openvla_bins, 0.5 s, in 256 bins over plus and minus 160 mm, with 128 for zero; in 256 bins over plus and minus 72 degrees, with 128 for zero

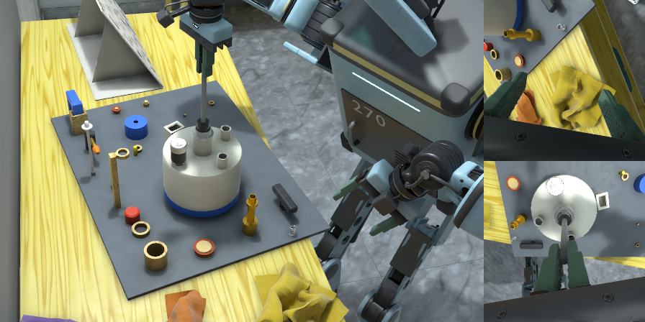R -77 -189 1296, -6 74 66, -63 -54 55, 9. L 225 99 1230, -51 44 74, 72 69 8, 90. Base. Camera 1911, 6 -74 -67

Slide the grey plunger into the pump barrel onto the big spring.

128 135 134 128 128 128 1 128 128 128 128 128 128 209 128 128 128
